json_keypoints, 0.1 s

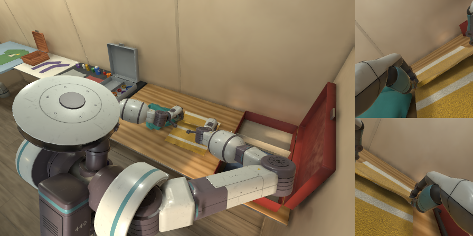R 810 -141 49, 42 -1 -91, 91 -1 42, 0, tips 21 56 151, 33 68 155, 5 65 153. L 816 102 53, 43 -1 -91, -91 1 -43, 0, tips 21 -57 151, 30 -66 155, 6 -57 151. Base. Camera -73 -434 1006, 62 39 -67, 50 -87 -4
{"right": {"points": [759.9, -140.5, 158.0, 801.1, -141.2, 44.9, 819.3, -141.4, 53.3], "thumb": [20.5, 55.9, 150.9], "index": [33.4, 68.0, 154.6], "middle": [5.1, 65.0, 152.9]}, "left": {"points": [765.2, 103.8, 161.5, 807.1, 102.3, 48.7, 825.2, 102.2, 57.2], "thumb": [21.4, -56.7, 151.1], "index": [30.2, -66.4, 155.3], "middle": [5.8, -56.9, 150.7]}, "base": [0.0, 0.0, 0.000]}

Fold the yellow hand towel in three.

{"right": {"points": [755.6, -141.7, 148.0, 796.8, -142.4, 34.9, 815.0, -142.6, 43.3], "thumb": [25.9, 84.6, 135.8], "index": [29.2, 45.6, 144.1], "middle": [6.3, 56.3, 148.4]}, "left": {"points": [760.1, 103.8, 151.5, 802.0, 102.3, 38.7, 820.1, 102.2, 47.2], "thumb": [26.4, -85.9, 136.1], "index": [28.5, -40.2, 142.6], "middle": [6.7, -52.5, 148.1]}}
